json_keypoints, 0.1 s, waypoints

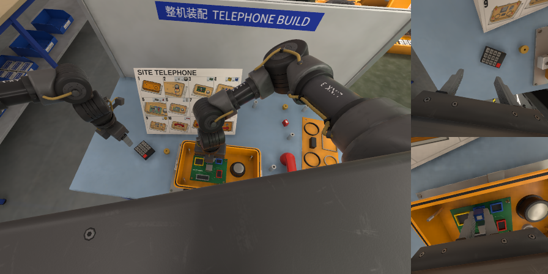R 356 -70 858, 0 0 -100, -29 -96 0, 20. L 471 260 931, 0 0 -100, -70 -72 0, 70. Base. Camera 112 -10 1559, 44 -8 -90, -17 -99 0
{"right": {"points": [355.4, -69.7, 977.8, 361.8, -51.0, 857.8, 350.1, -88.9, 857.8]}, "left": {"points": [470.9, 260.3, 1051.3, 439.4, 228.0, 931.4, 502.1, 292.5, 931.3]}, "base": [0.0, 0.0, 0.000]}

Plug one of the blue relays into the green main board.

{"right": {"points": [355.1, -70.8, 971.6, 359.7, -56.3, 851.6, 350.9, -85.0, 851.6]}, "left": {"points": [470.7, 259.6, 1051.4, 439.4, 227.6, 931.3, 502.2, 292.1, 931.5]}, "base": [-0.1, 0.0, 0.000]}
